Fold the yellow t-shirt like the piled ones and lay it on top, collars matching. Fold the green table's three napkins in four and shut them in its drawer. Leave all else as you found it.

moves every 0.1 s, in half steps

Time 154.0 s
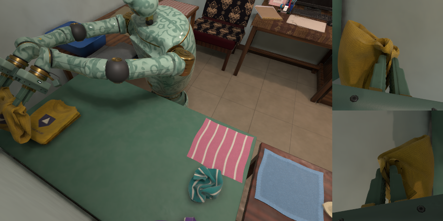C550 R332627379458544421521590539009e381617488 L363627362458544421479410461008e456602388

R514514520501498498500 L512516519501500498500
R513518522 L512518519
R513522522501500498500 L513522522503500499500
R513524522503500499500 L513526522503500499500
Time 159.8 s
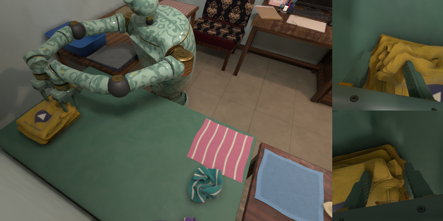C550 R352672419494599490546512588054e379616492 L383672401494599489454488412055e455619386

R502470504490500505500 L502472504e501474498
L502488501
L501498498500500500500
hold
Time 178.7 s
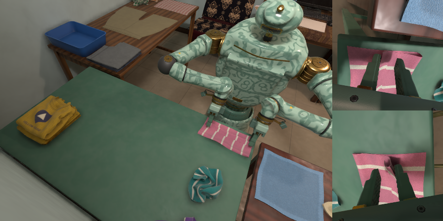C550 R560686389481592465544540581024e504624431 L609686362481592465456461419024e682632344

R506496513518500491500e496496505 L506496513518500491500
R509498518523500487500 L509498518523500487500
R512500521524500486500 L513500523524500486500
R512500526527500487500 L512500526526500485500
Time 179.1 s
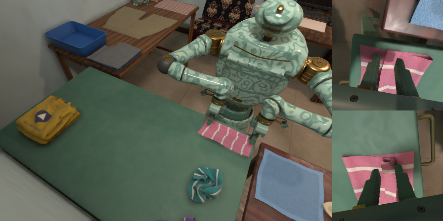C550 R562685393490598481547522586024e503625432 L611686366490598481453478414024e681629344

R513500527527500487500 L515500526527500487500
R514500524524500486500 L514500524526500488500
R513500523521500488500 L513498523521500488500
R512492521514500493500 L510490522513500491500
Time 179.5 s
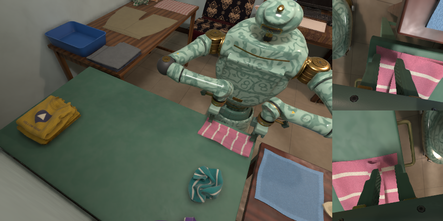C550 R565685398499600498548502588024e503627433 L614685371499600498452497412024e681628344

R509480518507500496506 L509480518508500494506
R505462511503500498500 L507464510
R502452506 L502452503
R501466502 L501466502
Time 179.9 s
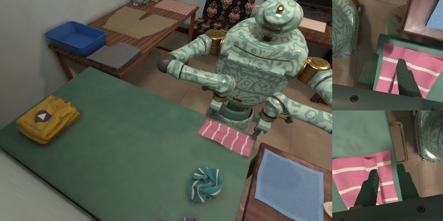C550 R566677400500600500548500588030e503624433 L615678373500600500452500412030e681622343

hold
R500498500 L500498500
hold
R498498497498500501504 L499498498500500500504
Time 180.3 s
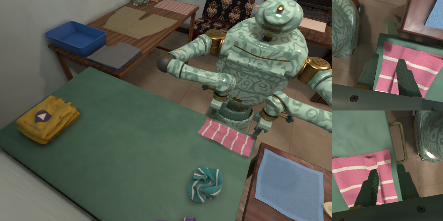C550 R566677400500600500548500588030e503623433 L615677373500600500452500412031e681621343

R491500482 L489500483
R481502464500500500510 L480502466500500500507e493514500
R474504450 L470504451
R470506443 L465506447
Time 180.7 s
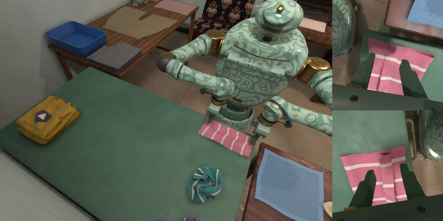C550 R562678392500600500548500588040e503622433 L610678365500600500452501412041e679623343

R469512442 L462512443
R468518444 L464518445
R473524453 L468522452
R480526463 L476526463
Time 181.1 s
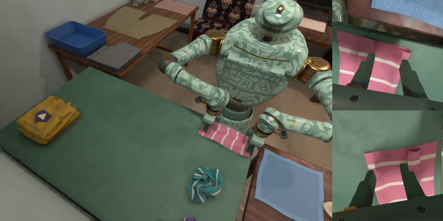C550 R556682380500600500548499588040e504623431 L602682354501600501452501412041e674626343

R488530479 L486530478
R494532492 L494534492
R499528498 L500530500
R501520502 L501522502
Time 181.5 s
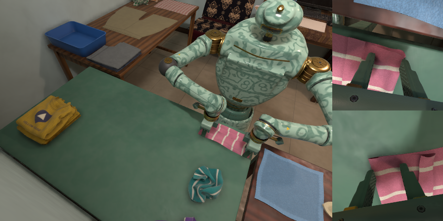C550 R554688378500600500548500588040e505627430 L601689352500600500452500412041e673631344

R501510502 L501510502
R501504502500500500497 L501504502500500500494
R502502503500500500495 L502504503500500500500
R502502503498500501491 L503504505500500500490
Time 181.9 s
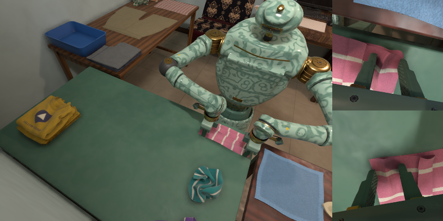C550 R555689379500600500548500588029e505628430 L601689352500600500452500412029e673632344

R503502505 L503504505500500500495
R503502505500500500497 L504504507500500500497
R503502508 L504504507
R502502506500500500494 L504504507500500500494
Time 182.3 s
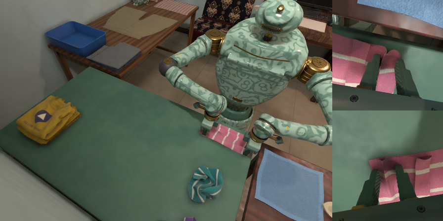C550 R555689380500600500548500588021e505628430 L602689353500600500452500412021e674632344

R504502507 L504504509
R504502507500500500494 L506504508502500499494
R503502508 L506504508
R502502506500500500495 L504504507500500500495
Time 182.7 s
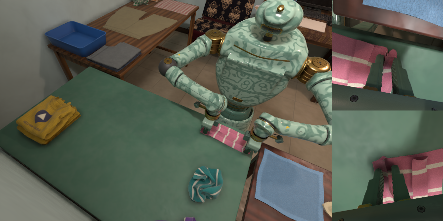C550 R556689381500600500548500588010e505628431 L602689354500600500452500412012e674632344

R503502508 L504504507
R503502508500500500495 L506504508502500499494
R503502508500500500495 L506504508502500499494
R503502508 L507504507
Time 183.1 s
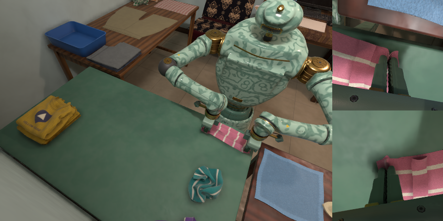C550 R556689382500600500548500588002e505628431 L603689355500600500452499412005e674632344

R504502507
R503500505 L505502504
R503490505 L503492505502498499490
R502478506 L504480507
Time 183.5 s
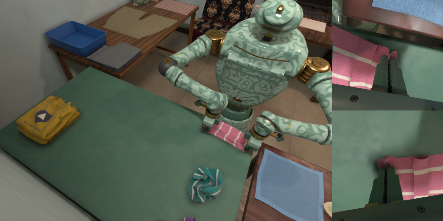C550 R557688383500600500548500588002e504628431 L603688356500600500452500412002e675631344

R504460509 L506462508500500500500
R506448513 L508450512
R509440518 L509440518
R513438523e497458502 L511436524
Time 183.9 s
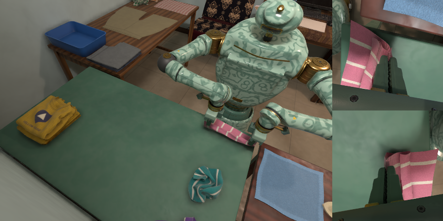C550 R558677386500600500548500588002e504622432 L605677359500600500452500412002e676624343

R513434527 L514434529
R513434527 L516434528
R513438523 L513438523
R509446518 L509446518
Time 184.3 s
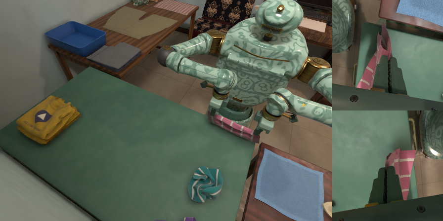C550 R561663391500600499548501588002e503614432 L608664364500600500452500412002e677614343

R508456512 L506458513
R506468508 L504466507e501482502
R503482505 L502480503
hold
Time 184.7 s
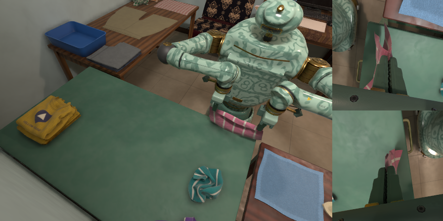C550 R562658392500600500548500588002e503610433 L608658365500600500452500412002e677609343

hold
hold
hold
hold
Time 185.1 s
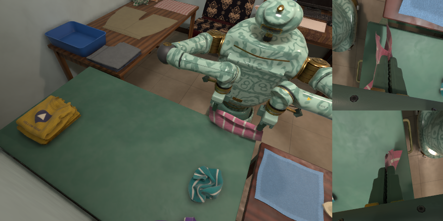C550 R562658392500600500548500588002e503610433 L608658365500600500452500412002e677609343

hold
hold
R504506502 L502500506
R506516506 L503502512
R508524509 L506504513
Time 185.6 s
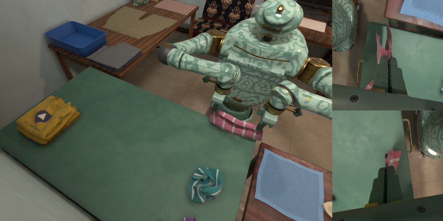C550 R563660392500600500548500588002e503611432 L609659366500600500452500412002e677609343

R508526512 L506506513
R509528513 L506508513
R506528513 L505510511
R504522509 L502510503
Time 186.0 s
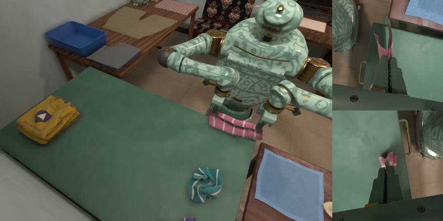C550 R564666395500600500548500588002e503615432 L610660369500600500452500412002e677610343

R503518505 L499512498
R498516497 L496518491
R494518492 L492522484
R492522484 L487528477
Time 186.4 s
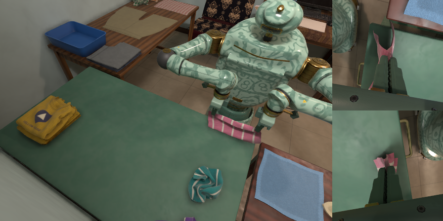C550 R564670394500600500548500588002e503617432 L609664367500600500452500412002e677613343

R490526481 L485532474
R487528477 L485536469
R487530477 L483540468
R486532476 L483542468
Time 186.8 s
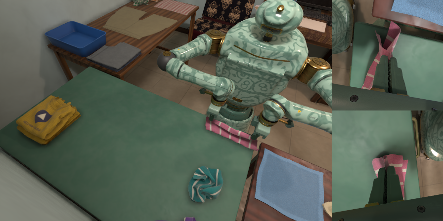C550 R561676390500600500548500588002e503620432 L605672360500600501452501412002e676619343

R486532476 L485542469
R487532477 L484540472
R490530481 L485538474
R491524482 L487534477
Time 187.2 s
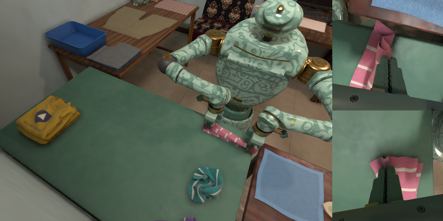C550 R558683384500600500548500588002e504624431 L602681354500600500452500412002e674626343

R493520486 L491530482
R496516491 L493522486
R497510495 L496516491
R499504498 L498508497
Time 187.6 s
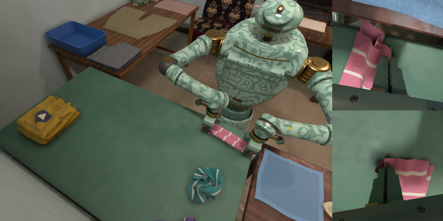C550 R557686382500600500548500588002e505626431 L600686351500600500452500412002e672630343

hold
hold
hold
R500506500 L502508499
R500514500500500500511 L500516500500500500511
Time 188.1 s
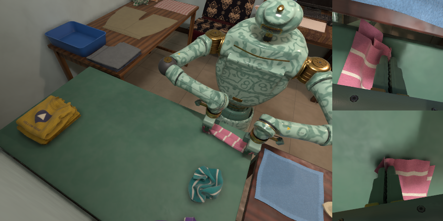C550 R557687382500600500548500588002e505626431 L600687351500600500452500412002e672630344

R498512497 L498512497
R497506492500500500517 L496504493500500500511
R495498489 L496500491
R493498490500500500510 L496500491500500500510
